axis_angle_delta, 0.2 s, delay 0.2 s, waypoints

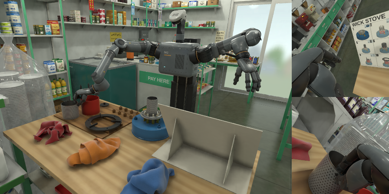R 709 -407 104, 23 -32 -92, 54 -74 39, 0, tips 17 42 122, 24 55 124, 6 55 124, -13 40 62. L 399 522 332, 0 0 -100, -70 -71 0, 96, tips 17 13 122, 29 -106 123, 6 -107 125, -18 -107 121. Camera 1417 636 579, -78 -53 -33, -57 82 2

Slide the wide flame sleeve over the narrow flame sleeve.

right position: 0.0 0.0 0.1; rotation: 0.28 -0.21 0.94 0.5; thumb: 0.6 3.2 -1.8; index: -0.2 -2.0 -1.0; middle: 0.0 -1.8 -1.1; ring: 0.0 0.0 -0.2
left position: 0.0 0.0 0.0; rotation: -0.05 0.19 -0.98 0.6
